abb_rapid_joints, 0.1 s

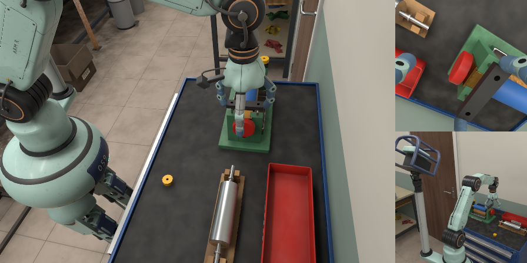R joints 5 30 78 0 68 -85, 567 -46 1114, 0 0 -100, 17 99 0, 104, tips 0 -65 147, 50 27 146, -50 28 146. Torso joints 318. Base. Camera 542 -523 1572, -13 67 -74, 99 6 -12
MoveAbsJ [4.7,29.6,77.6,0.3,68.4,-84.9], vmax, fine, tool0;
g_MoveTo 104.1;
Set_thumb [0.0,-65.4,146.6];
Set_index [50.4,27.4,146.1];
Set_middle [-50.1,27.9,146.2];
Set_torso [318.5];
Set_base [0.0,0.0,0.0];

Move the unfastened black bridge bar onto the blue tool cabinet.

MoveAbsJ [4.8,29.3,77.9,0.3,68.4,-85.1], vmax, fine, tool0;
g_MoveTo 89.2;
Set_thumb [0.0,-64.9,146.4];
Set_index [31.4,23.6,145.1];
Set_middle [-30.5,24.5,145.2];
Set_base [-0.1,-0.1,0.0];
